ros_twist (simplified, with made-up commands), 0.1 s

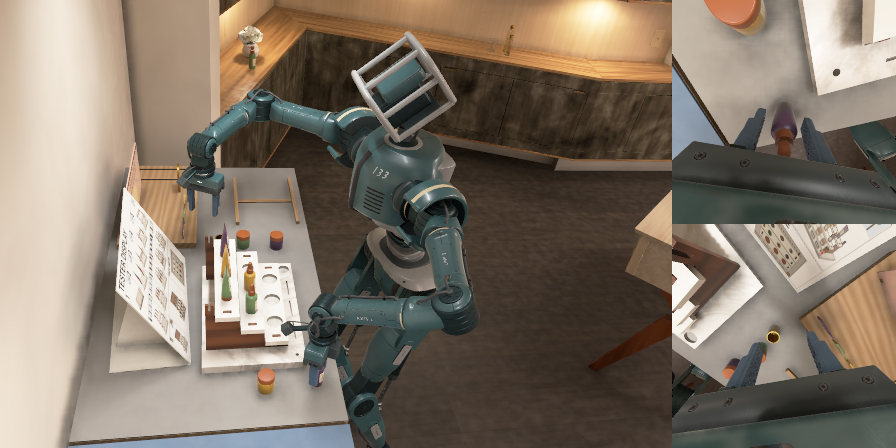R 500 -257 149, 0 0 -100, 77 -64 0, 62. L 370 316 19, 0 0 -100, -69 -72 0, 50. Base. Camera 860 1216 1188, -39 -72 -58, -91 41 10

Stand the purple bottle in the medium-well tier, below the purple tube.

right_twist: {linear: {x: 0.000, y: 0.000, z: 0.000}, angular: {x: 0.00, y: 0.00, z: 0.00}}
right_gripper: {position: 0.062}
left_twist: {linear: {x: 0.003, y: -0.004, z: -0.001}, angular: {x: 0.00, y: 0.00, z: 0.00}}
left_gripper: {position: 0.010}
cmd_vel: {linear: {x: 0.000, y: 0.000}, angular: {z: 0.00}}
